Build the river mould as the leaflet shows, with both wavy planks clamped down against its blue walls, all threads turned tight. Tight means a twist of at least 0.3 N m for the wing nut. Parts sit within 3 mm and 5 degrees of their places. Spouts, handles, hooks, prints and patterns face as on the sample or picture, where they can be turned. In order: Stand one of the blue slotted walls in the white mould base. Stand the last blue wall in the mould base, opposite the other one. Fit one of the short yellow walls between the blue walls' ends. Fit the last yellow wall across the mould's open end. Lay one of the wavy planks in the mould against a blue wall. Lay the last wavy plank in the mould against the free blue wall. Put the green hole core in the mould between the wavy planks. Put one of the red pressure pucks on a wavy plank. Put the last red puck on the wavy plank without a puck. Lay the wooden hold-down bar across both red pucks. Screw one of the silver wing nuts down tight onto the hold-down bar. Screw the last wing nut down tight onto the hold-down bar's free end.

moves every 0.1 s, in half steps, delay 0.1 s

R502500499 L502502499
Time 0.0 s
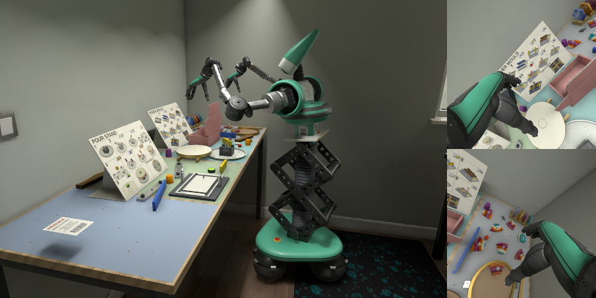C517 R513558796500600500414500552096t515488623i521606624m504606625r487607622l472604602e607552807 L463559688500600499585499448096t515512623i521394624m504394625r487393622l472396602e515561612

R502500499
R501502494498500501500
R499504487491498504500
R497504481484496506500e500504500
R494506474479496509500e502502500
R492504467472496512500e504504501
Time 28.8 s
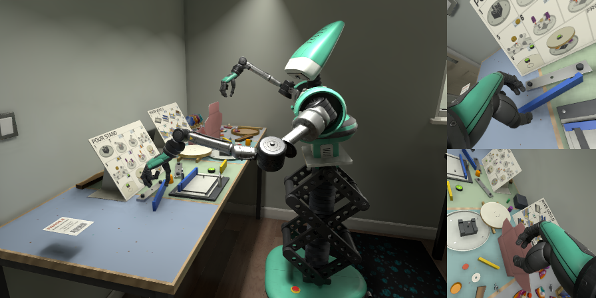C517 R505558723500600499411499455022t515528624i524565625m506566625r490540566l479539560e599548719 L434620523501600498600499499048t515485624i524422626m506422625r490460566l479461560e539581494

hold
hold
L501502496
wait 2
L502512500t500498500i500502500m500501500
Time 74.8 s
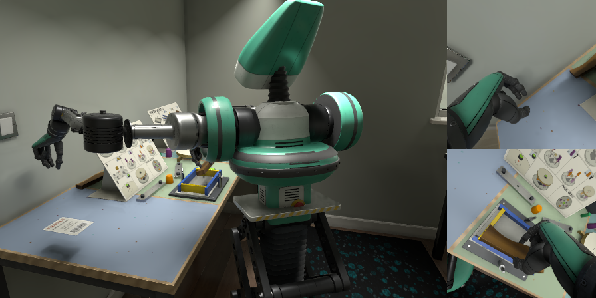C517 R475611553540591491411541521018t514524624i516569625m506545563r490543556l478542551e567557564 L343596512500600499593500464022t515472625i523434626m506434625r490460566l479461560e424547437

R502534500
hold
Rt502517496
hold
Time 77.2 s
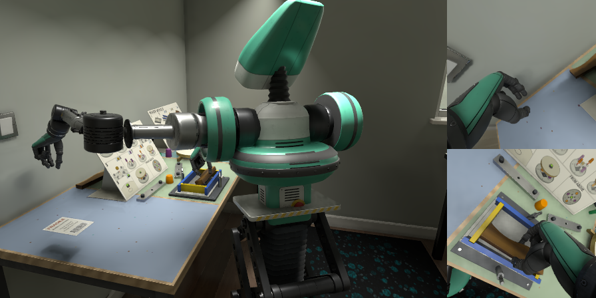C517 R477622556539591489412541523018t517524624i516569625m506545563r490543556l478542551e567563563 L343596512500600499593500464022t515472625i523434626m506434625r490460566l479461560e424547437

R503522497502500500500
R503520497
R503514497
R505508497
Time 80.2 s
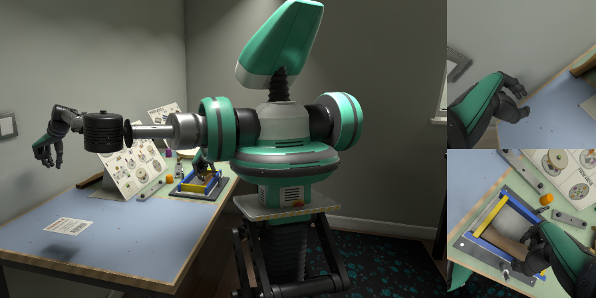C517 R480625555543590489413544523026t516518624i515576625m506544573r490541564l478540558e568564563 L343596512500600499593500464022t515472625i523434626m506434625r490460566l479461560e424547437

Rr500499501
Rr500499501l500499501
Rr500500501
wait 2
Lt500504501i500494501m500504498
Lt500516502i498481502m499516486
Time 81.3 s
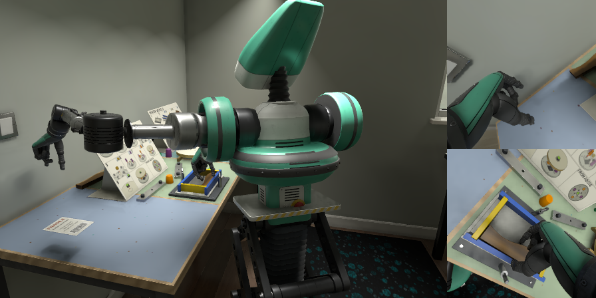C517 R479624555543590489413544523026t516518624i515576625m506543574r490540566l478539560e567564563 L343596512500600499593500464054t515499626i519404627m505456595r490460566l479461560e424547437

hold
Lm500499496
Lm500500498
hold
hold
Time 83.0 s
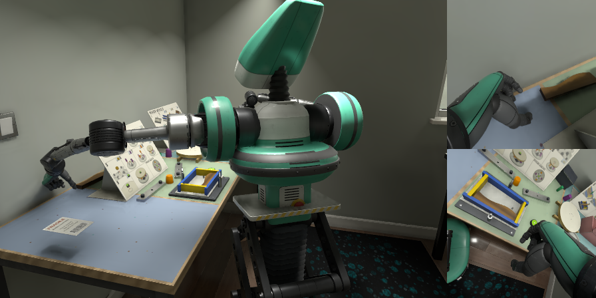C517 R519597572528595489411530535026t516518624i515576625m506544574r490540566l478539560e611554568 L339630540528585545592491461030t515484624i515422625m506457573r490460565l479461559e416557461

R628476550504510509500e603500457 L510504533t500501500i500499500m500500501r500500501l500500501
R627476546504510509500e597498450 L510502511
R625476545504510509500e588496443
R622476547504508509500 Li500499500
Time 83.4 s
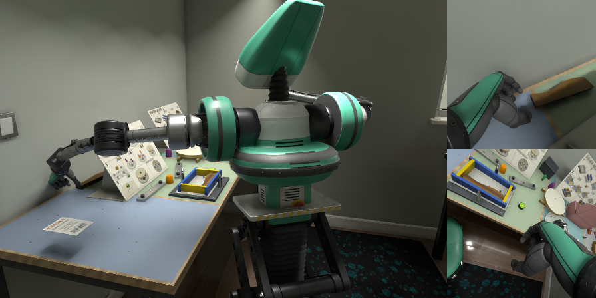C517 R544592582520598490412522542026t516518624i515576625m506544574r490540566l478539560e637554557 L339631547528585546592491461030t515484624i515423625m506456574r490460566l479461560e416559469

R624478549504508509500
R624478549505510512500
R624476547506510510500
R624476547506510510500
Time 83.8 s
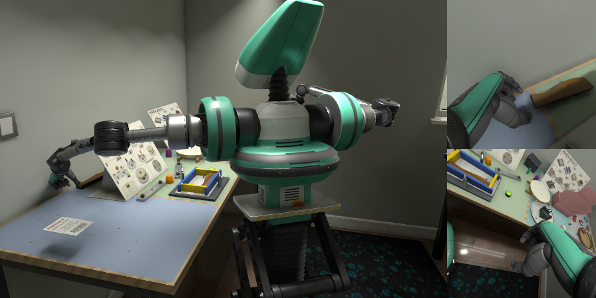C517 R569587592511599493414514549026t516518624i515576625m506544574r490540566l478539560e654554541 L339631547527585546592491461030t515484624i515422625m506456574r490460566l479461560e416559469

R624476547506510510500
R622478547506510510500
R620478546506508510500
R615480543506508508500
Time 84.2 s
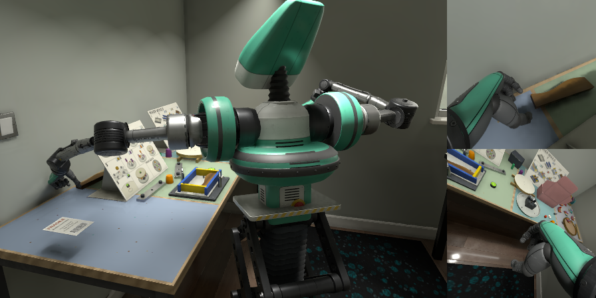C517 R593581603504600496417505555026t516518624i515576625m506544574r490540566l478539560e663552527 L339631546527585546592491461030t515484624i515422625m506456574r490460566l479461560e415559469

R593484533506508508500
R567490523
R538496513501502502500
hold
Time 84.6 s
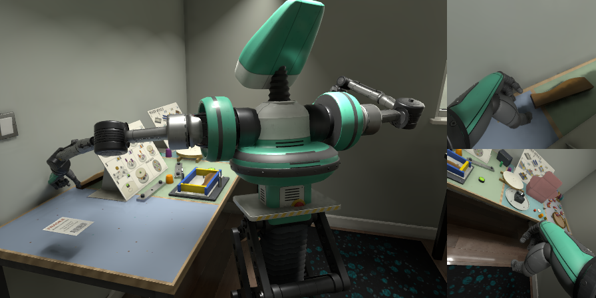C517 R610578609499600500419499559026t516518624i515576625m506544574r490540566l478539560e665552522 L339631546527585546592491461030t515484624i515422625m506456574r490460566l479461560e416559469

R504502499
hold
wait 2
L509494498
L511492499
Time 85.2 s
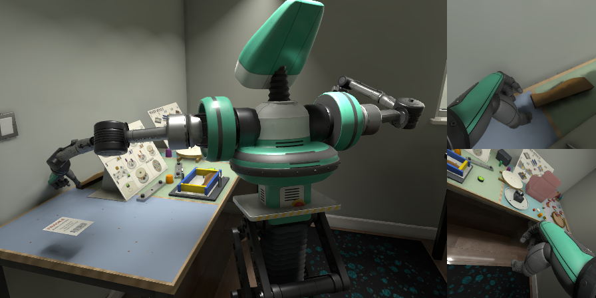C517 R611578610499600500419499559026t516518624i515576625m506544574r490540566l478539560e665552522 L339631546527585546592491461030t515484624i515422625m506456574r490460566l479461560e416559469

R502504499
hold
L509496498
hold
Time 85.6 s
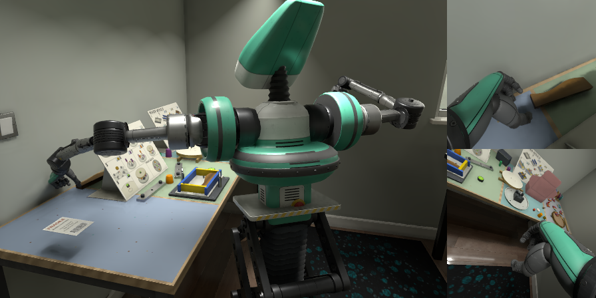C517 R611578610499600500419499559026t516518624i515576625m506544574r490540566l478539560e665552522 L339631547527585546592491461030t515484624i515422625m506456574r490460566l479461560e415559468

Lt500499500i500501500
L513500507t500498500i500502500
L516502518t500493500i500507500m500500499r500500499l500500499
L521506530t500497500i500503500m500500501r499500500
R502502499 L521508534498500500500t500496500i500504500m500500499r500500499
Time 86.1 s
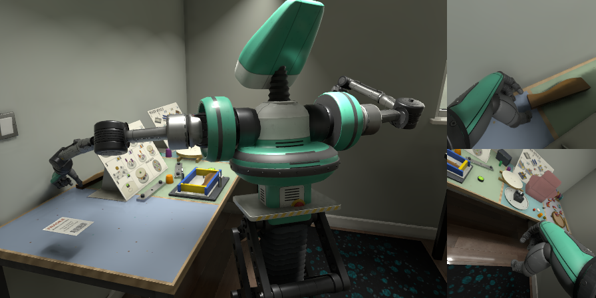C517 R611578610499600500419499559026t516518624i515576625m506544574r490540566l478539560e665552522 L340632549527585546592491461024t515480624i515426625m506456574r490460566l479461559e415559469

L522508534t500501500i500499500m500500501r500500501
L520506528l500500501
L517502516
hold
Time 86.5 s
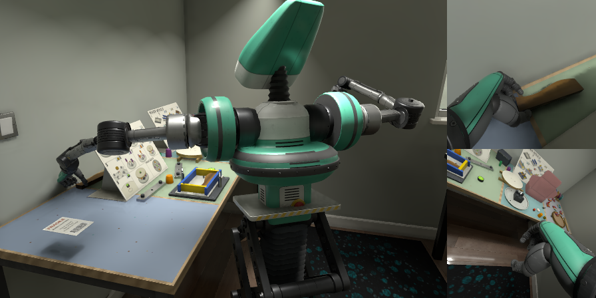C517 R611578610499600500419499559026t516518624i515576625m506544574r490540566l478539560e665552522 L343634556528585545592491461024t515480624i515426625m506457574r490460566l478461560e416560474

hold
L509496498500502500500t500499500i500502500
Lt500495500i500505500
hold
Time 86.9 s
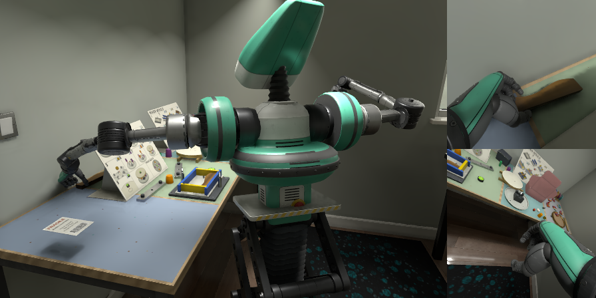C517 R611578610499600500419499559026t516518624i515576625m506544574r490540566l478539560e665552522 L343634557528585545591491460024t515480624i515427625m506457575r490460567l478461560e416561475

Li500505500
Lt500497500i500505500
Lt500497500i500505500
Lt500496500i500505500
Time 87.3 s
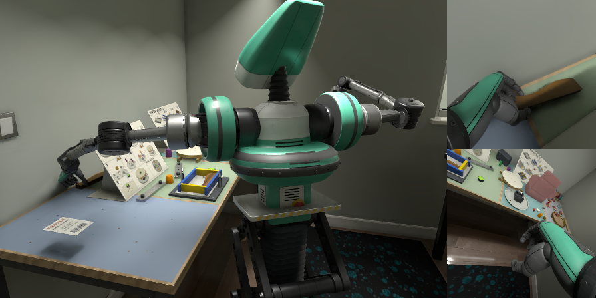C517 R611578610499600500419499559026t516518624i515576625m506544574r490540566l478539560e665552522 L343634557529585545591490460017t515476624i515432626m506457575r490460567l478461560e416561475

Li500504499m500500499r500500499l501500499
Lt501492498i501509497m500500497r500500497l501500498
Lt501486496i502514495l501500497
Li502513496m500500497r500500497
Lt501485496i502513496m500500497r500500497l501500497
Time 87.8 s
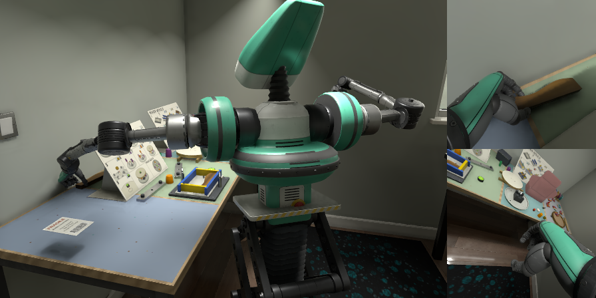C517 R611578610499600500419499559026t516518624i515576625m506544574r490540566l478539560e665552522 L343634557529585545591490460014t515474624i516435625m506456572r490460564l479461558e416561475

L509496496m500500497r500500497
Lm500500497r500500497l500500498
Lm500500497r500500497l500500498
hold
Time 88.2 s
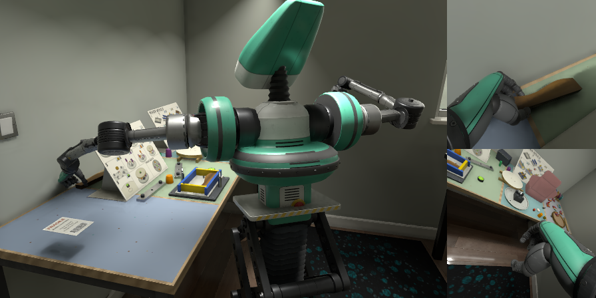C517 R611578610499600500419499559026t516518624i515576625m506544574r490540566l478539560e665552522 L343634557528585545591490460014t515474624i516434625m506456568r490460560l479460555e416561475

L504494484m500500497r500499497l500499498
L500494467
L497494452m500500497l500499498
L497494444
L499494436m500499498r499499499l500499499
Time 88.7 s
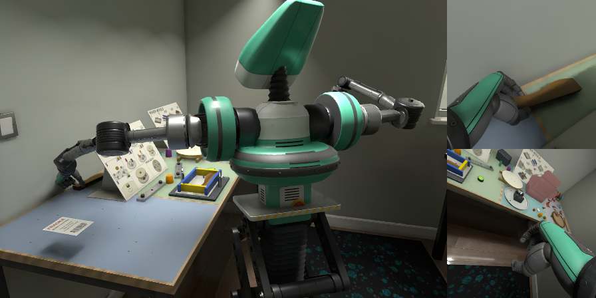C517 R611578610499600500419499559026t516518624i515576625m506544574r490540566l478539560e665552522 L342634551528585545591491460014t515474624i516434625m506456565r490459557l479459552e416560471

L498496425500498502500
L498496417498498501500
L499496413495500503500r500498499
L503496414491500502500
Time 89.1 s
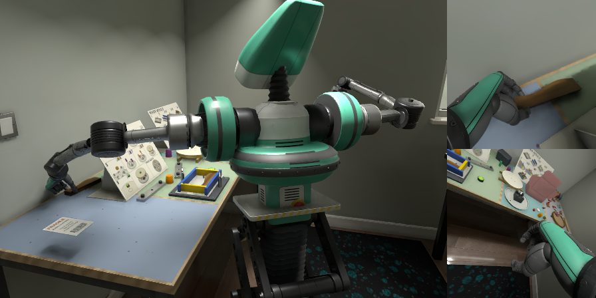C517 R611578610499600500419499559026t516518624i515576625m506544574r490540566l478539560e665552522 L340634537527585545592491461014t515474624i516434625m506455563r490458557l478458551e416558461

L505498413491500504500
L505498413491500504500
L507498411491500504500
L509498414491498502500e508496467
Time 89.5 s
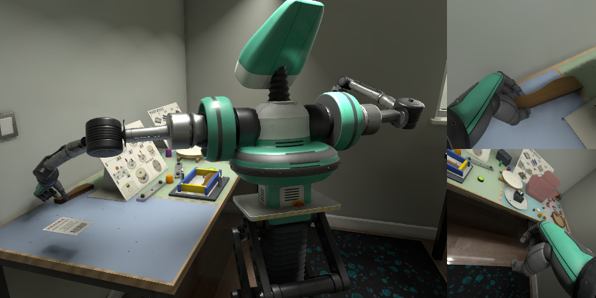C517 R611578610499600500419499559026t516518624i515576625m506544574r490540566l478539560e665552522 L339634519525588540592492462014t515474624i516434625m506455563r490457556l478458551e418554451

L510500416491498502500
L512498427491500502500
L512500435491500502500
L511498445493500502500
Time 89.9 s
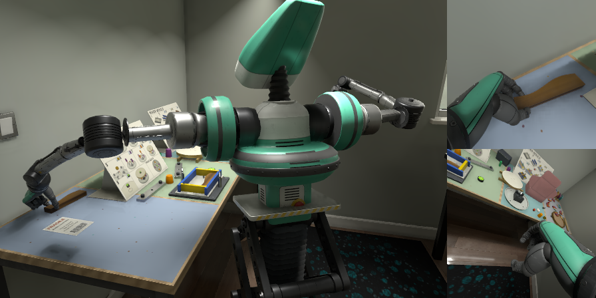C517 R611578610499600500419499559026t516518624i515576625m506544574r490540566l478539560e665551522 L340634502523591534592491463014t515474624i516434625m506455563r490457556l478458551e421551441

L511498453
L510498469498500501500
L507500487
L505500497498500500500
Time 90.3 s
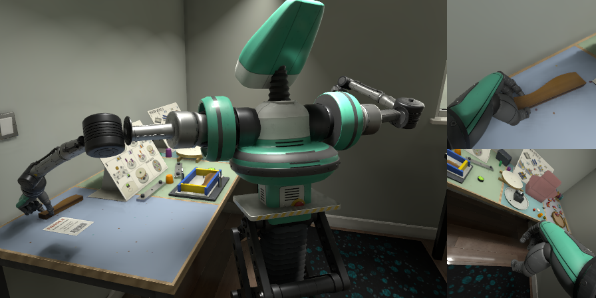C517 R611578610499600500419499559026t516518624i515576625m506544574r490540566l478539560e665551522 L341634492521592532593491463014t515474624i516434625m506455563r490457556l478458551e424549436

hold
hold
hold
hold
Le497526505
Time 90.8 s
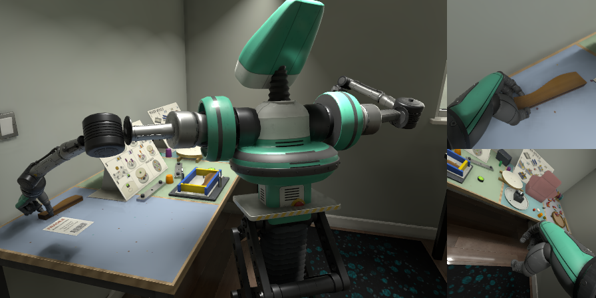C517 R611578610499600500419499559026t516518624i515576625m506544574r490540566l478539560e665551522 L341634492522593531592491463014t515474624i516434625m506455563r490457556l478458551e424549436

L506500499
Le500532502
L507500498e500534502
Le500538502
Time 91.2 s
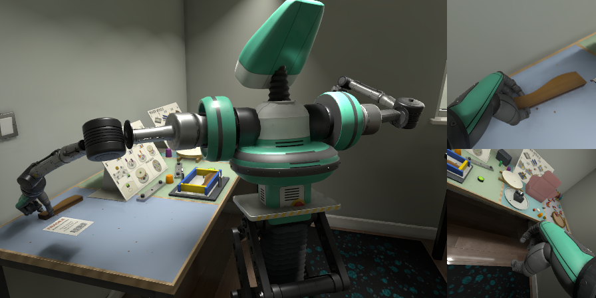C517 R611578610499600500419499559026t516518624i515576625m506544574r490540566l478539560e665551522 L341634492522593531592491463014t515474624i516434625m506455563r490457556l478458551e425552434

L507498498e500534502
Le497532505
hold
hold
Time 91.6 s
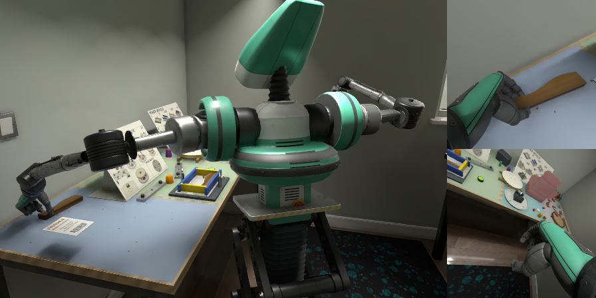C517 R611577610499600500419499559026t516518624i515576625m506544574r490540566l478539560e665551521 L341633492521593531593491463014t515474624i516434625m506455563r490457556l478458551e426558432

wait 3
L506500499t501493499i501507499
L506502499t499500500i500501500
Lt500501500i500499500
L506498499t500501500i500498500
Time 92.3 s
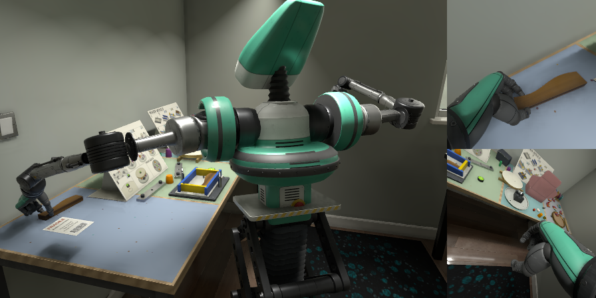C517 R611578610499600500419499559026t516518624i515576625m506544574r490540566l478539560e665552522 L341634492521593531592491463016t515475624i516434625m506455563r490457556l478458551e426559432

L506486499t500502500i500498500
L508472502500498502500t500502500i500497500
L514462520494498509500t500508500i500491500m500501504r500502503l500501501
L519460540485500519500t500513500i499486500m500502507r500503504l501503503
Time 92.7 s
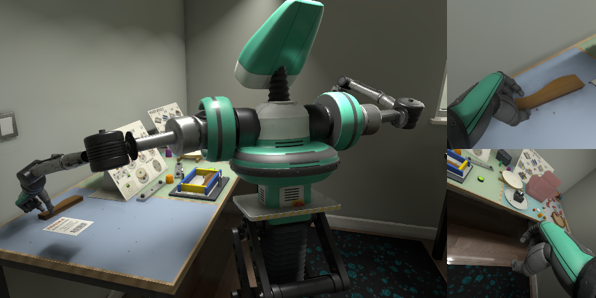C517 R610578610499600500419499559026t516518624i515576625m506544574r490540566l478539560e665552522 L341630492520593530593492464020t515477624i516430625m506455563r490457556l478458551e427557431

L524472560479500526500t500511500m500501509r500502507l501502505
L528488569477500527500l500501503e483472529
L526500562482500524500m500499504r500501503l500500502
L518500544487500519500i500499500m500500502r500500502l500500502
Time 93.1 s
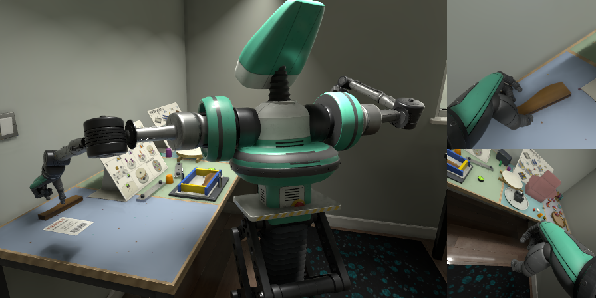C517 R611578610499600500419499559026t516518624i515576625m506544574r490540566l478539560e665552522 L345626504503599516593503464037t515489624i515418625m506457572r490460563l478461556e426549431

L511502521493500511500m500500502r500500502
Lr500500502
Lr500500502l501500502
hold
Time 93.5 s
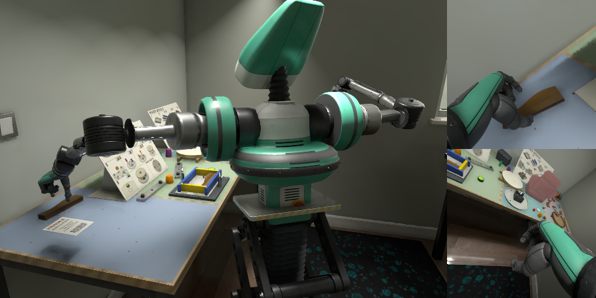C517 R611578610499600500419499559026t516518624i515576625m506544574r490540566l478539560e665552522 L346626508497599512593508463038t515490624i515417625m506457574r490460565l478461558e425549433

hold
Ll500500501
hold
L505500497
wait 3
L509516498t500495500i500505500
L511530499
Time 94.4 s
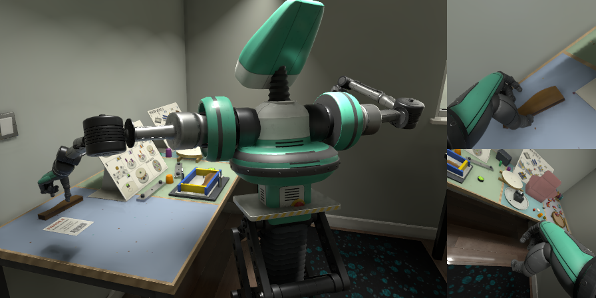C517 R611578610499600500419499559026t516518624i515576625m506544574r490540566l478539560e665551522 L346626508497599512593508464038t515490624i515417625m506457574r490460566l479461560e425548433

L510538500t500495500i500505500
L506536499500500502500t500496500i500505500
L506522499t500497500i500505500
Lt500497500i500505500
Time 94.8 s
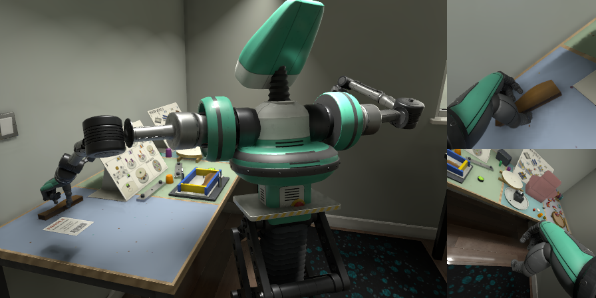C517 R611578610499600500419499559026t516518624i515576625m506544574r490540566l478539560e665551522 L347634508496599512593508464029t515484624i515424625m506457574r490460566l479461560e424549435

Lt500496500i500505500
L504500499t500496500i500505500
Lt500496500i500505500
Lt500496500i500506500
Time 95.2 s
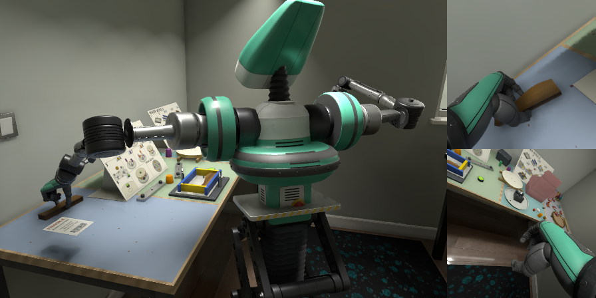C517 R611578610499600500419499559026t516518624i515576625m506544574r490540566l478539560e665551522 L347634508496599512593508464022t515480624i515429626m506457574r490460566l479461560e424549435

Lt500498500i500503500
Lt500492499i501509498m500500498r500500498l500500499
Lt501485497i502515496m500500497r500500497l501500497
Lt501483496i502517495m500500497
Lt502481496i503518495m500500497r500500497l501499497
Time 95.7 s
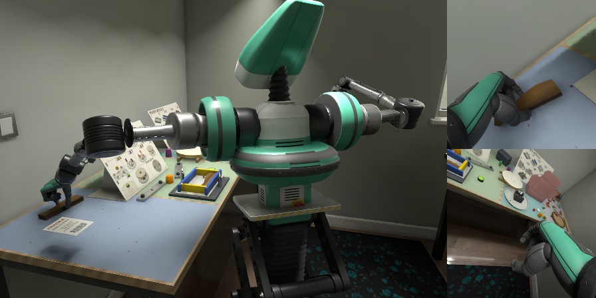C517 R611578610499600500419499559026t516518624i515576625m506544574r490540566l478539560e665551522 L347634508496599512593508464019t515478624i515432625m507457572r490460564l479461558e424549435

Lm500500497r500500497l501500497
L506500499m500500497l500500498
Li502518495m500500497r500500497l500500498
hold
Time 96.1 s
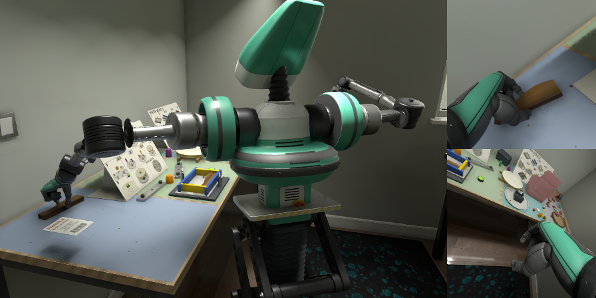C517 R611578610499600500419499559026t516518624i515576625m506544574r490540566l478539560e665551522 L347634508496599512593508463019t515478624i516432626m507456568r490460561l479461555e424549435

Lm500500497r500499497l500499498
hold
Lm500500497r500499498l500499498
L504488499
L504468499
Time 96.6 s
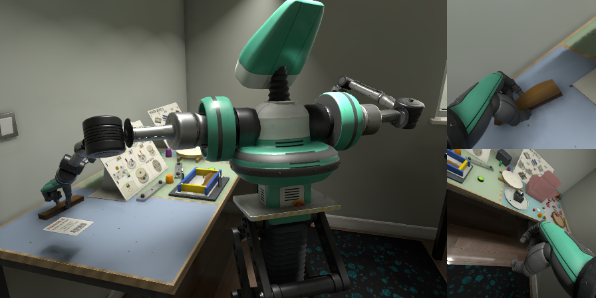C517 R611578610499600500419499559026t516518624i515576625m506544574r490540566l478539560e665551522 L347634508496599512593508463019t515478624i515432625m507456565r490459558l479460552e424549435

L509436498m500499499r499499499l500499499
L515406498
L532394496500516498500e522486468
L558404492497544495500r500498499e528492462
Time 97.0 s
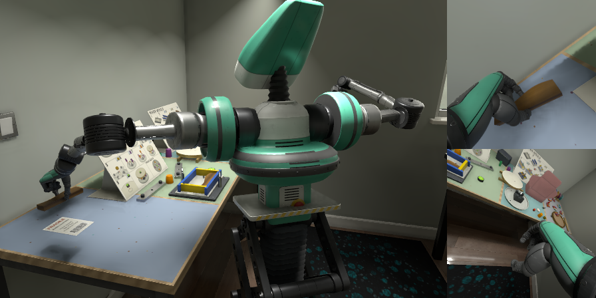C517 R610578610499600500419499559026t516518624i515576625m506544574r490540566l478539560e665552522 L348622508496599512593508464019t515478624i515432625m507456563r490458557l478458551e427547431

L585428488496564493500e533502457
L604458486496570493500
L616482489494572492500
L621496493494572492500
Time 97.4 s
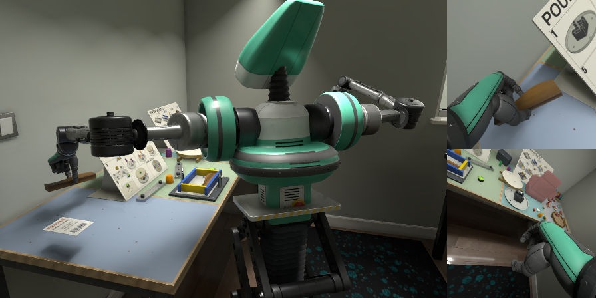C517 R611578610499600500419499559026t516518624i515576625m506544574r490540566l478539560e665552522 L363606506504600509573504432019t515478624i515432625m507455563r490457556l478458551e435545420

L622502499494574492500
L620504505491574494500
L621502511491572496500e492522506
L621502519490572498500e485518513
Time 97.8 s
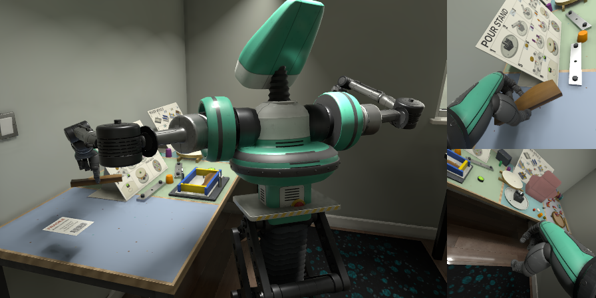C517 R611578610499600500419499559026t516518624i515576625m506544574r490540566l478539560e665552522 L387606505510599500530497405019t515478624i515432625m507455563r490457556l478458551e441549415

L621502526490572498500e474512522
L619500535490572498500e463506532
L617502543492572500500e451504548
L614502549491572502500e444504558
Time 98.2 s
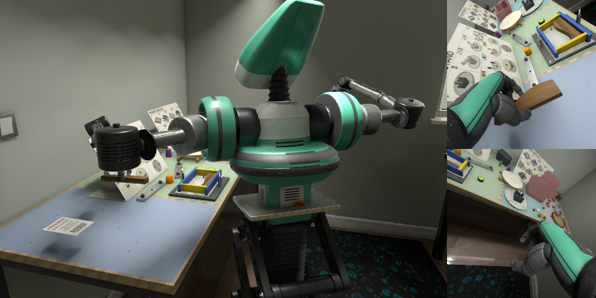C517 R611578610499600500419499559026t516518624i515576625m506544574r490540566l478539560e665551522 L411606510508599488480490403019t515478624i515432625m507455563r490457556l478458551e439551417

L610502556491572502500e436504575
L606504561491572504500
L602500570495570505500
L597500573495570505500
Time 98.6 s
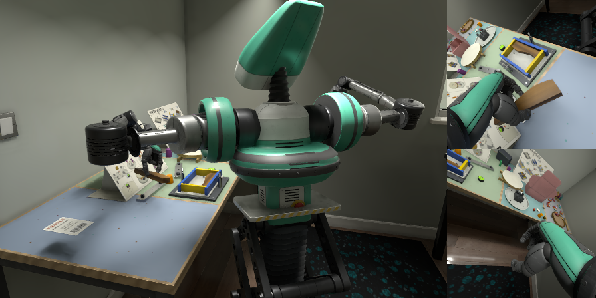C517 R611578610499600500419500559026t516518624i515576625m506544574r490540566l478539560e665552522 L433606520497598480434483426019t515478624i515432625m507455563r490457556l478458551e427551431

L592500576496570507500
L588500579496570507500
L584502585498570508500e479508662
L581504588500570508500
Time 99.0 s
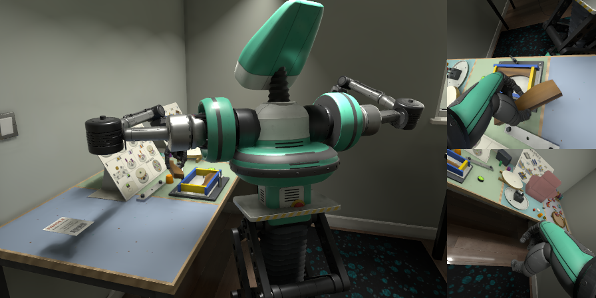C517 R611578610499600500419499559026t516518624i515576625m506544574r490540566l478539560e665552522 L451606536483597482408478468019t515478624i515432625m507455563r490457556l478458551e416554460

L574514584502568509500
L568534574501564506500
L551546554501548504500
L528552528503524503500
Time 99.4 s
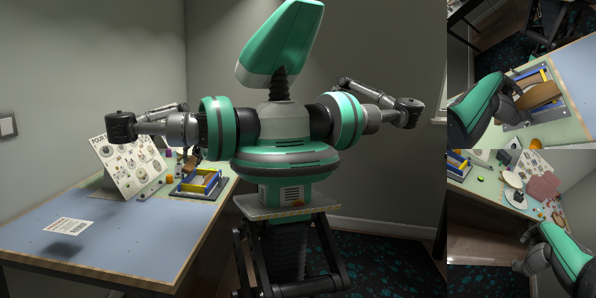C517 R611578610499600500419499559026t516518624i515576625m506544574r490540566l478539560e665551522 L465609554471596493405473515019t515478624i515432625m507455563r490457556l478458551e419556491

L509542506
L503520497502500500500
hold
hold
